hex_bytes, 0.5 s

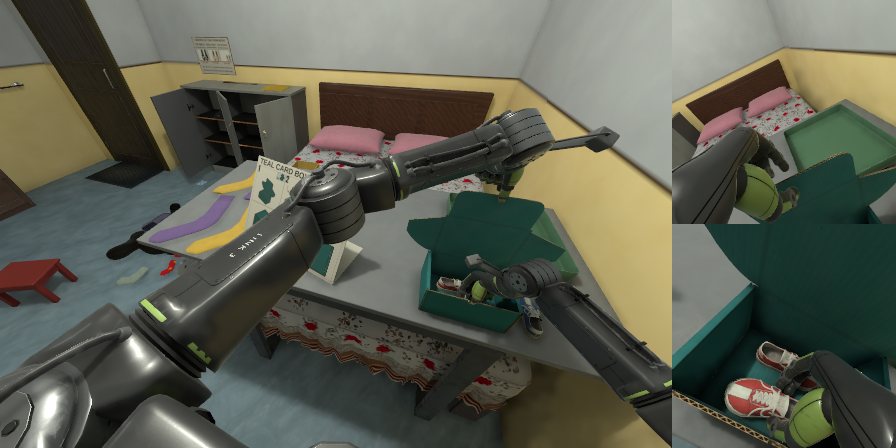R 353 590 359, -27 95 -15, 32 24 92, 33, tips 16 23 124, 24 71 125, 7 71 125, -10 43 56, -22 42 51. L 371 293 454, 30 95 9, -30 18 -94, 11, tips 15 -29 124, 16 -66 125, 6 -44 74, -10 -40 67, -22 -39 60. Base. Camera 625, 0 65 76, 100 0 0

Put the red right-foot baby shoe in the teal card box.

8397C76F5800800800A0C8008008008008008008008008008017F880E7FA80580C8008018D5800800800F6F8027D0800802834801800800800800800800800800800800800800
